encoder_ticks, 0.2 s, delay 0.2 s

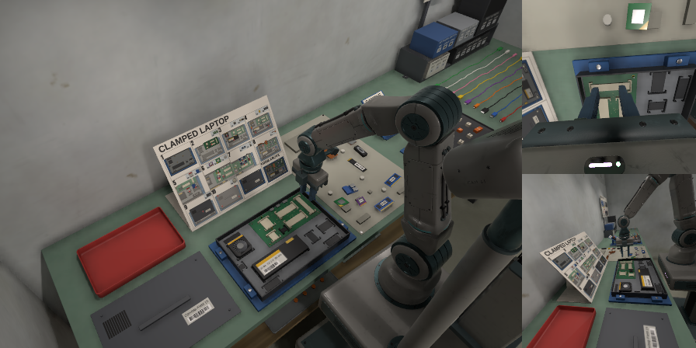R joints -6 11 4 126 -1 43 96, 428 62 79, -1 0 -100, -100 -7 1, 31. Torso joints 440. Base. Camera -131 597 986, 58 -37 -73, -56 -83 -2
1977,2171,2088,3486,2038,2539,3142,31,440,0,0,2048

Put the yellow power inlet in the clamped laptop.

2112,2236,2078,3394,2034,2560,2993,31,440,0,0,2048
